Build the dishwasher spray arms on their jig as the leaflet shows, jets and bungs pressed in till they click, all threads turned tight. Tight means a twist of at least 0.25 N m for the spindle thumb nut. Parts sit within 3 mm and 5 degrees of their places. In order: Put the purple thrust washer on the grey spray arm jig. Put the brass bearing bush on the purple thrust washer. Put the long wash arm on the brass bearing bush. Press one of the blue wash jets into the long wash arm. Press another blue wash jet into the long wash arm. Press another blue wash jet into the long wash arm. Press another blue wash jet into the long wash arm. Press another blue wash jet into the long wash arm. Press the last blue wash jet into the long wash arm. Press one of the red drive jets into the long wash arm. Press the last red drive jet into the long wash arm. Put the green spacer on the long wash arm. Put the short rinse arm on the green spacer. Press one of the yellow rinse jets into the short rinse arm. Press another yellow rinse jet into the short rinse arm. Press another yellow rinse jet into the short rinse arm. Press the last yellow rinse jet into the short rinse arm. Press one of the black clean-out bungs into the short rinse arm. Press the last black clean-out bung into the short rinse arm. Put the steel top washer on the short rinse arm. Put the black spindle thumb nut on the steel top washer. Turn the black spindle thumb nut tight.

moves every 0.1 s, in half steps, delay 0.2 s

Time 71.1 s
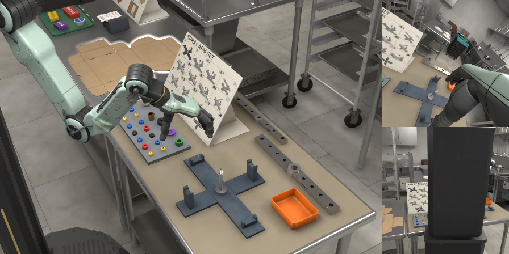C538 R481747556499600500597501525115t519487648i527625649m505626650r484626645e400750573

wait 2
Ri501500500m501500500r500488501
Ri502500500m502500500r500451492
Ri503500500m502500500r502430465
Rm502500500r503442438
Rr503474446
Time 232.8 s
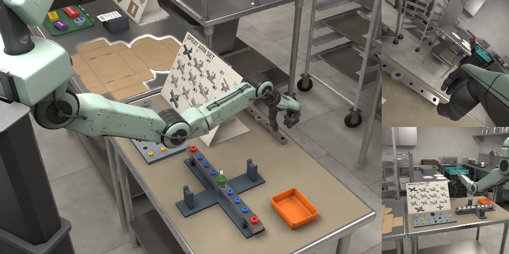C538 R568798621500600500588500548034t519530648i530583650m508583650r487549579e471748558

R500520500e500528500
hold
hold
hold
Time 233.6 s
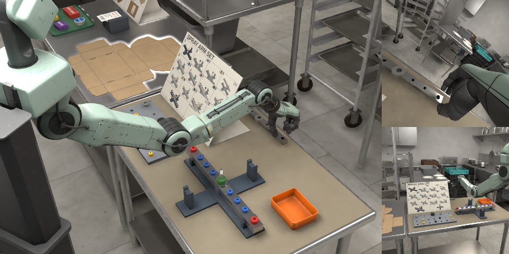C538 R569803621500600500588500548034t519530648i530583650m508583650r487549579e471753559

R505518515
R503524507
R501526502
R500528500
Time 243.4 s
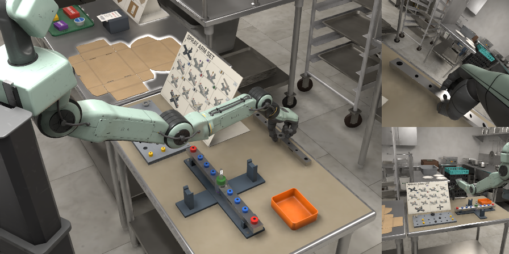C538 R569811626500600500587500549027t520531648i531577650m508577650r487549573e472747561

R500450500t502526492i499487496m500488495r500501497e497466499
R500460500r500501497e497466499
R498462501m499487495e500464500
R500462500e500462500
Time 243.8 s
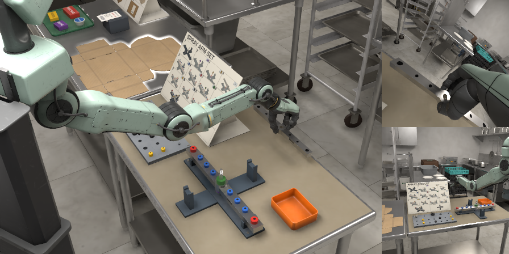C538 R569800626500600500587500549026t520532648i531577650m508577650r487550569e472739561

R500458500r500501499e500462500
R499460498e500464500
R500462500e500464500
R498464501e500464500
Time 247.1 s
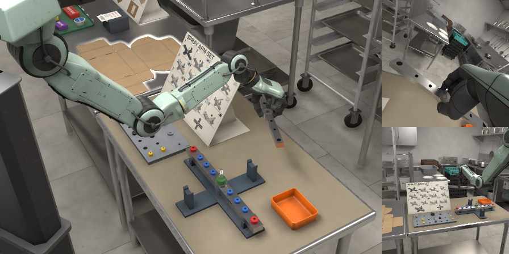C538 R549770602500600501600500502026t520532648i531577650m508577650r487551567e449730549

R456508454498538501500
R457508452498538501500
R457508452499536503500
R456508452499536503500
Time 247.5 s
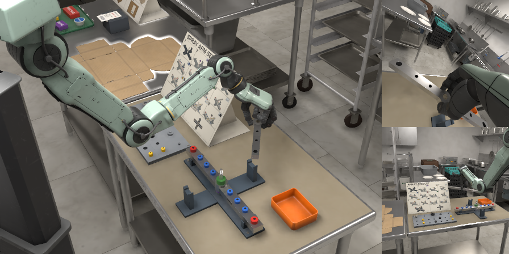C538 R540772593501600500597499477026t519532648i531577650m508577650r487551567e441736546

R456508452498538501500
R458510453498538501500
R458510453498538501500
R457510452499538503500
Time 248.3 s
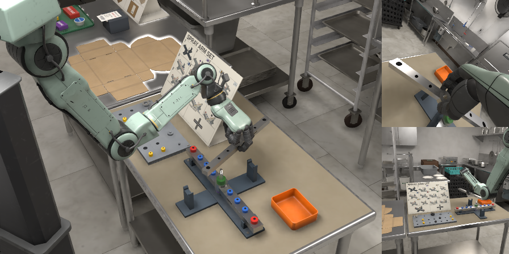C538 R521776571501600501569500428026t519532648i531577650m508577650r487551567e430742539

R460516457499528503500
R463518460498518501500
R471516467498510501500
R482510480
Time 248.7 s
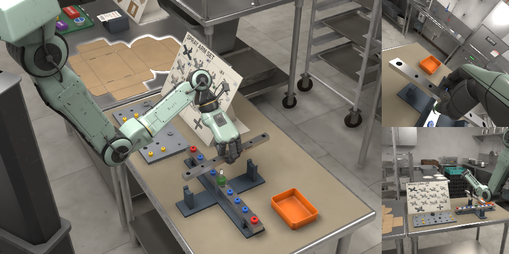C538 R512780562500600500551500414026t519532648i531577650m508577650r487551567e425744535

R491506491
hold
hold
R500498500500502500500
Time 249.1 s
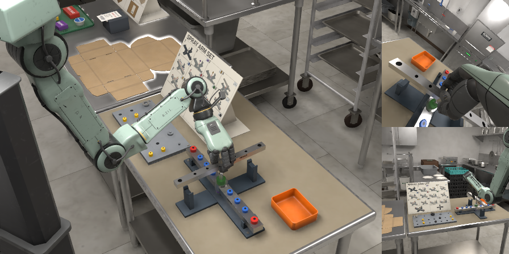C538 R509782558500600500548500412026t519532648i531577650m508577650r487551567e423745533

hold
hold
R499500498
R499504498498500501500
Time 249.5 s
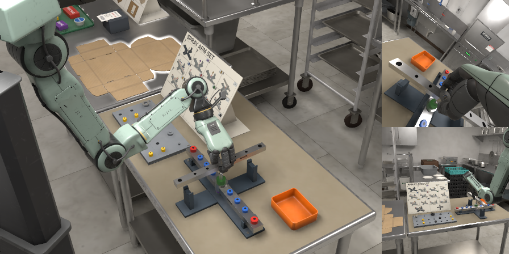C538 R509783558500600500548500412026t519532648i531577650m508577650r487551567e423745533

R497506499
R497508499
R499518498
R499526498
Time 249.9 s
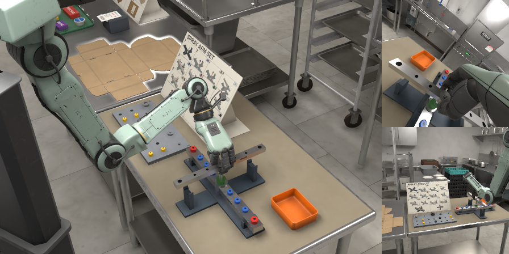C538 R509784557500600499548499412026t519532648i531577650m508577650r487551567e423745533

R498524501
R500516500
R500510500
R500508500
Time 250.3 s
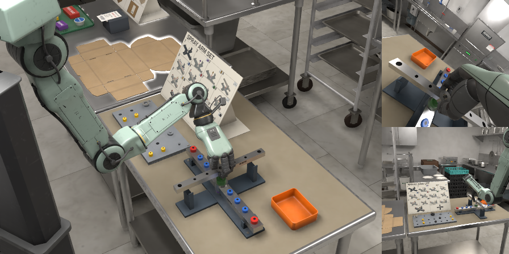C538 R509789557500600499548499412026t519532648i531577650m508577650r487551567e422746532

hold
hold
hold
hold
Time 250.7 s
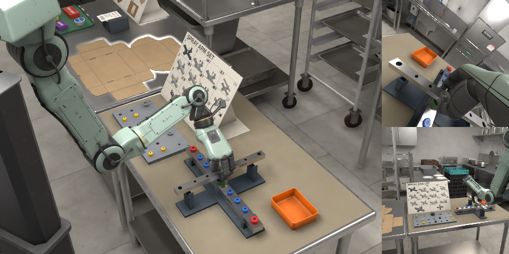C538 R509791557500600499547499412026t519532648i531577650m508577650r487551567e422746532

hold
R499504498
R500510500
R498516501
R498518501
R500516500
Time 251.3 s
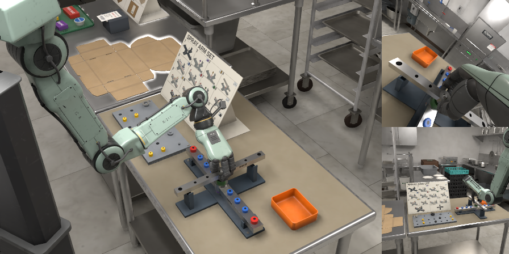C538 R509793557500600499548499412026t519532648i531577650m508577650r487551567e421746532

R500510500
hold
hold
Rt501513497i499494498m500493497
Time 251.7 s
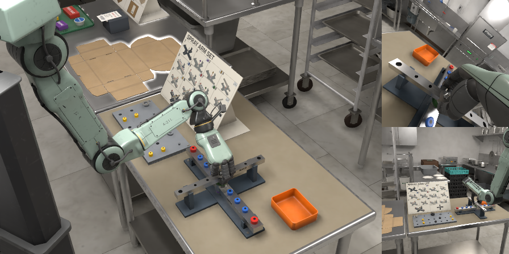C538 R509795557500600499547499412026t519532648i531577650m507577650r487551567e421746532

Rt499500500i500499500m500499500
R500500500t500499500i500501500m500501500
R500498500
R498492501t500500499i500501500m500501500
R500484500i500501500m500501500
R500480500t500496500i500505500m500505500r500500501
R500484500t500493501i499508500m500508500r500498506
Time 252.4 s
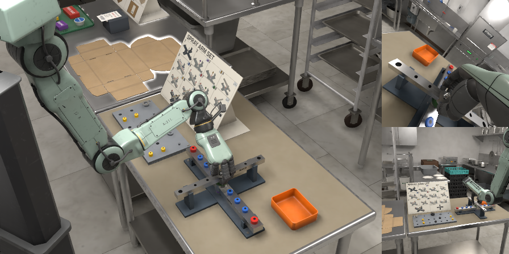C538 R509794557500600499547499412031t519529648i532579650m508579650r487551567e421746532

R500492500t500495501r500499506
Rt501499500i499503500r500499507
Rr500499506
Rr500499505
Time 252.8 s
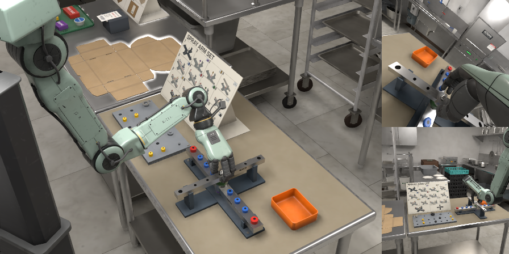C538 R509792557500600499548499412044t519524649i531587650m508587650r487550573e422746532

Rr500499503
Rt500496501i500506501m500495497
Rt500485503i497518503m499479484
Rt500473501i493528501m499469463
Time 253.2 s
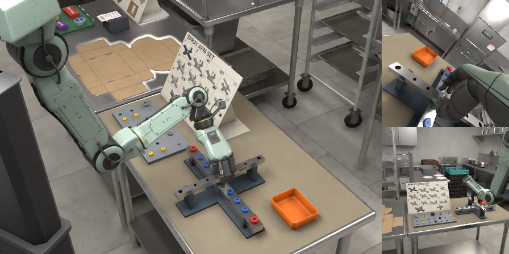C538 R509792557500600499547499412043t520525648i530587650m508587650r487548579e422746532

Rt500471498i492529497m500473454
Rt500477497i493520496m501487463
Ri495510497
Rm501499492
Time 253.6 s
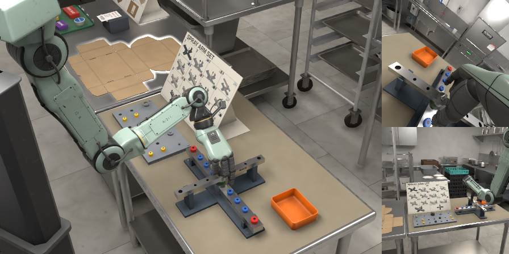C538 R509792557500600499547499412071t519496649i523619650m507553605r487548579e422746532

Ri499500500m500501495
R500498500t500506501i500498501m500501496
R500492500t500510501i500495501
R498484501t500512501i500492502
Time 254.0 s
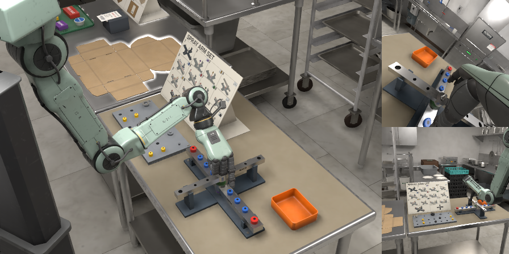C538 R509792557500600499547499412083t519487647i519625648m508552591r487548579e422746532

R497474508t500511500i500491501
R494468520t500510500i500490500
R487472537498498501500t500510500i500490500
R480482551498496501500t500509497i500490500
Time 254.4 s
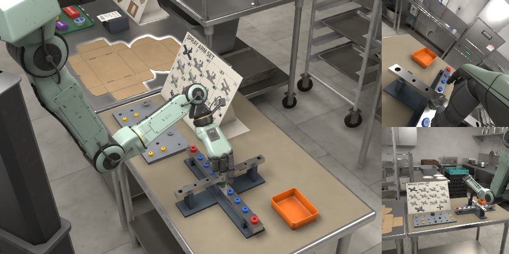C538 R508787559500600499547499412062t520502649i520615650m508552590r487548579e422745533

R474490558500492500500t500510489i500490496
R470496558500490500500t501511483i500489490
R468498555500488500500i501490485
R466500554500486500500t502506490i502491485
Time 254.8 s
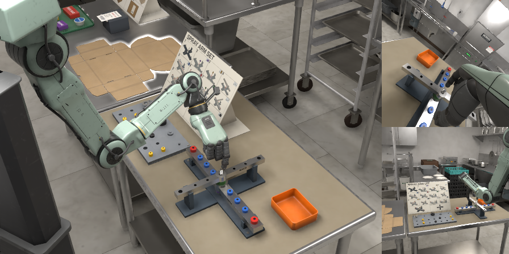C538 R503784570500600498551498414041t520516642i520600648m508552590r487548579e422744538

R463502553500486500500t501507496i502492491
R459506550500488500500t501509498i502491496
R459508548500488500500t500509499i501490499
R458508546500488500500i501494500
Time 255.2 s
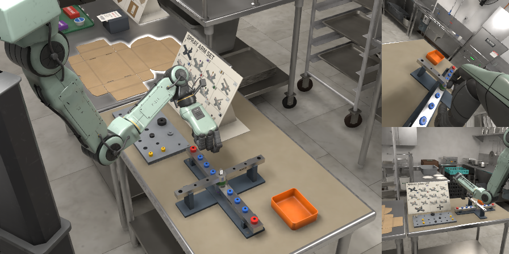C538 R496784582501600497560497420025t522525629i522587631m508552590r487548579e419744540

R454510544500488500500i500495500
R451512541500486500500t500504500i500496500
R452514538500486500500t501499499i501495498m500500499
R451514536500488500500t500497500i500499500m500501500
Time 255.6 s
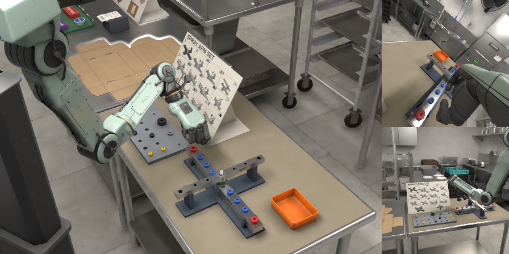C538 R485786592502600497567496426013t522533629i523579631m508552590r487548579e415745541

R448518535500488500500t500500501m500501500
R448520531499486498500t500501500i500499500
R447522529500486500500t501508497i502492496m500500497r500500498
R447524527500488500500t500502500i500499500m500499500r500500501
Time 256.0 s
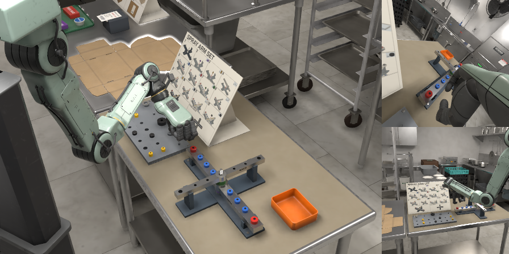C538 R474790599504600496574495433013t522533629i523577631m508553589r487548579e410746541

R448526525500488500500t500503500i500499500r500500501
R450530521500488500500t500499501i499504502m500500502
R453532518500490500500
R460534514500492500500
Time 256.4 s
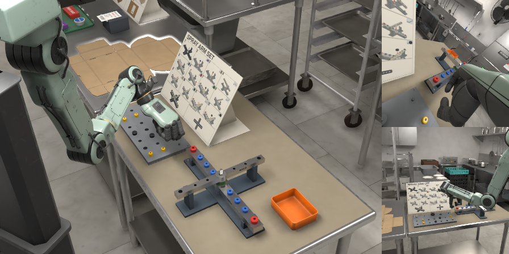C538 R462795605505600496580493441006t522537628i524574630m508552589r487548580e406746540

R471530514
R481524511501498502500
R488516508
R494512505
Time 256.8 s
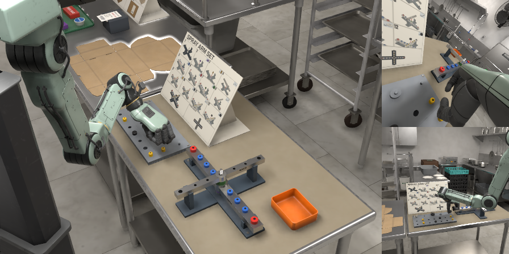C538 R455802608506600496583492444009t523537628i524576630m508553590r487548580e405746540

hold
hold
hold
hold
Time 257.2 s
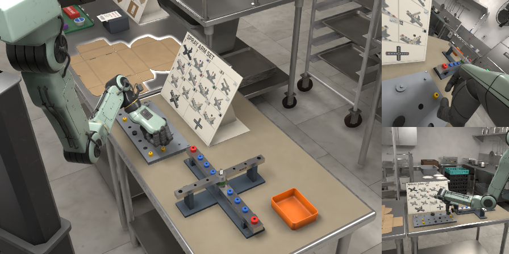C538 R453804609506600496583493445009t523537628i524576630m508553590r487548580e405746541

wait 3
R509508500
R517516503
R518522505
R514524507
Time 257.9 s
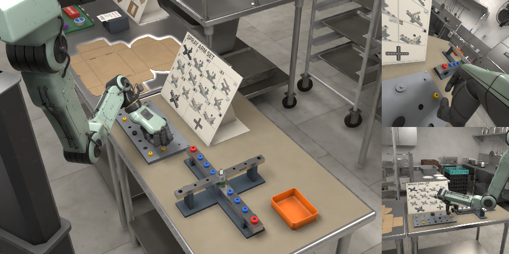C538 R455805609505600496583493445009t523537628i524576630m508553590r487548580e405746541

R506528504
R501530502
R500524500
R500516500t500501500i500499500
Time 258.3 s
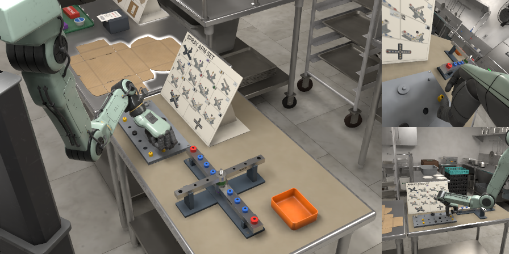C538 R457812610505600496583493445009t523537628i524576630m508553590r487548580e406745543

R500510500t500505500i501495500
hold
Ri500495500
R499500498t500499500i500498499
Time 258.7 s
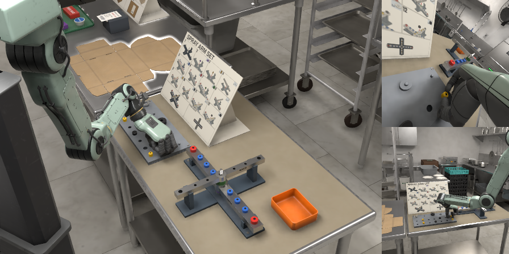C538 R457815610505600496583493445005t523539628i524573630m508553590r487548580e406745543

Rt501504497i501494496m500500497r500500497
Rt501510495i502489494m500499496r500500496
R502498499t501512494i502488494m500500496
R502488499t501513494i502488494m500500496r500500497
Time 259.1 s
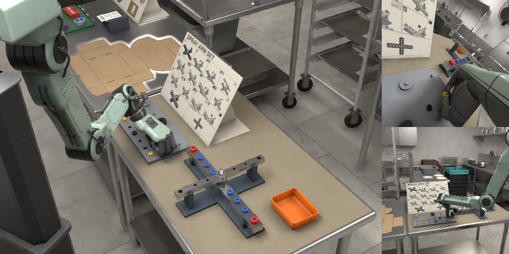C538 R457815610506600496583493445003t523540628i524570629m508553588r487548578e406745543

R504474498m500500496r500500497
R519454489i502488494m500500496r500500497
R537438476t502513494m500500496r500501497
R558436464m500500496r500501497
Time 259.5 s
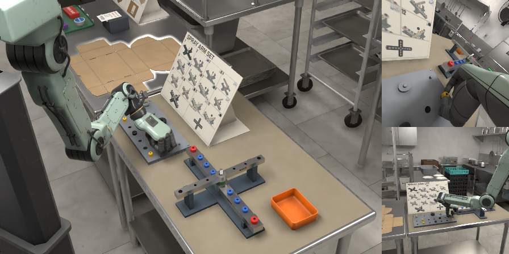C538 R458811610506600496583493445002t522541627i524570629m508552583r487548574e406746542

R575444452
R585456447499500498500m500501497r500501497
R589462445
R590470442
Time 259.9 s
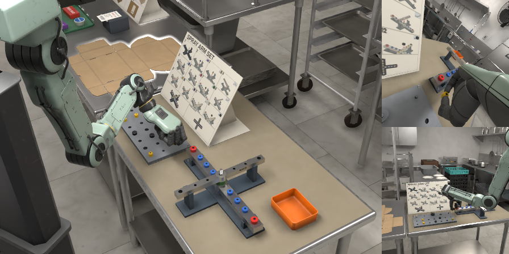C538 R472797601505600497583494445002t522541628i524570630m508552578r487549570e409747536

R590474442m500501499r500502499
R592480441
R592484441
R594486442
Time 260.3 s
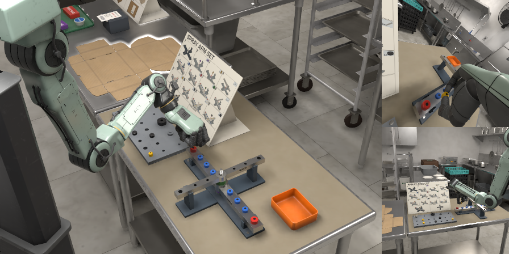C538 R492791589505600497583494445002t522541628i524570630m508554576r487551568e413747534

R594490442
R589494445
R580500449
R567502460
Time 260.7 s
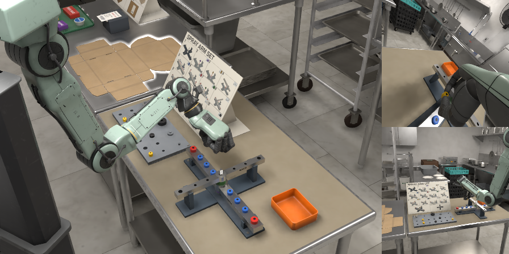C538 R512788576505600497583494445002t522541628i524570630m508554576r487552568e420746534

R552506469
R534506479
R519504489
R509504496
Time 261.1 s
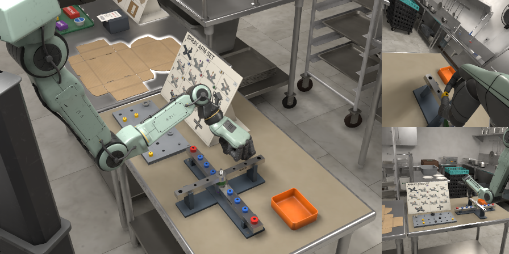C538 R526789567505600497583494445002t522541628i524570630m508554576r487552568e426744534

hold
R500500500
hold
hold
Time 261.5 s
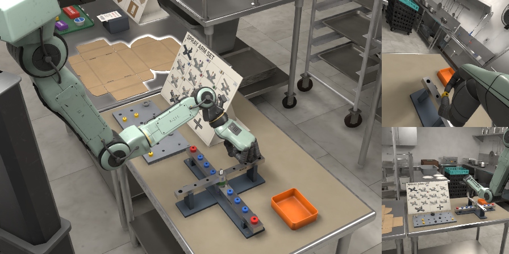C538 R528790566506600496583493445002t522541628i524570630m508554576r487552568e426744534

R504504505
R510508506
R511512506
R510514506
R504512505
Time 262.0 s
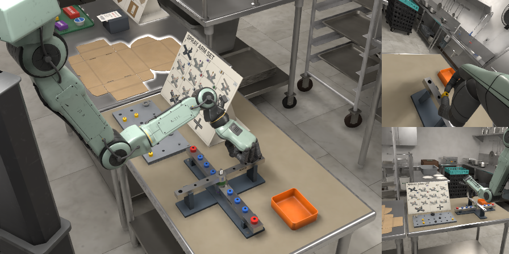C538 R530791567506600496583493445002t522541628i524570630m508554576r487552568e427744535

R500510500
R499510498
R500510500
R500508500
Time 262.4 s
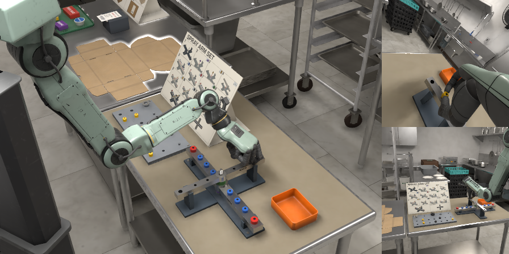C538 R530794568506600496583493445002t522541628i524570630m508554576r487552568e428743535

R500510500
hold
hold
hold
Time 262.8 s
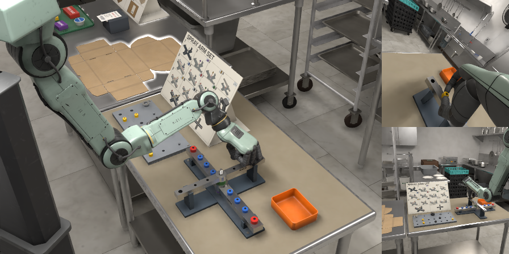C538 R530795568506600497583493445002t522541627i524570630m508554576r487552568e428743535

R500510500t503517492i503484492
R500514500t503518491
R500518500i504483491
R500522500t504518491i503483491
R500524500
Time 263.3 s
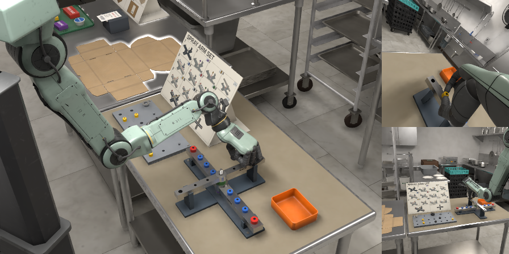C538 R530795568506600497583493445002t522541627i524570630m508554576r487552568e428743535

R500522500
hold
Rt503518492i504482491
hold
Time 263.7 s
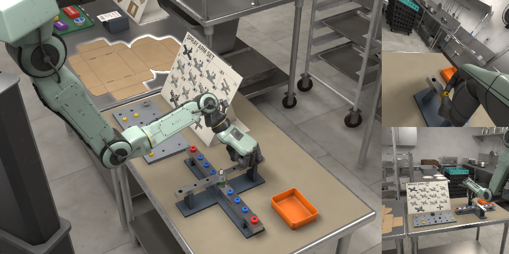C538 R530796568507600497583493445002t522541627i524570629m508554576r487552568e428743535

hold
R500514500
R500508500t502514494i503486493
R500504500t501505498i501495498
R500502500t500499500i500500499
R500500500i499501500
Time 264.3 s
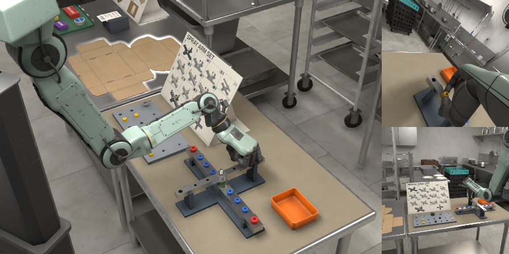C538 R530796568506600497583493445002t522541627i525570630m508554576r487552568e428744535

R500498500t500499500
R498488501t500499500i500501500
R493478503t500497501i499503500
R467474514t500497499
